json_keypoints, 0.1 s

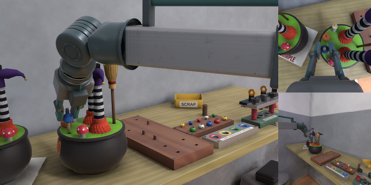R 973 336 932, 64 -11 -76, -17 -98 0, 22. Camera 315 629 1152, 77 -59 -24, -61 -79 -3
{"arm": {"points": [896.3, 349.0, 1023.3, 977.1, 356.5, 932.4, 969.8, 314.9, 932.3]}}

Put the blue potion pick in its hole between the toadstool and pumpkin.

{"arm": {"points": [896.5, 349.6, 1011.3, 975.4, 346.2, 920.3, 971.9, 326.4, 920.3]}}
